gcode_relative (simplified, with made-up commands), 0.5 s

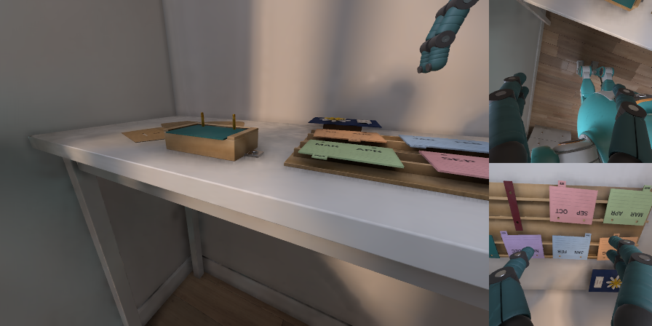R 464 -207 126, -1 1 -100, 17 99 1, 114, tips 0 -66 145, 12 65 147, -12 65 147. L 261 252 204, 0 0 -100, 0 -100 0, 126, tips 0 75 145, 12 -74 147, -12 -74 147. Base. Camera 185 20 88, 91 20 -35, 22 -98 0

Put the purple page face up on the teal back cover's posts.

T1 G91 G1 X4.6 Y-107.2 Z-24.0 A0.6 B-0.1 C1.4 S114.2
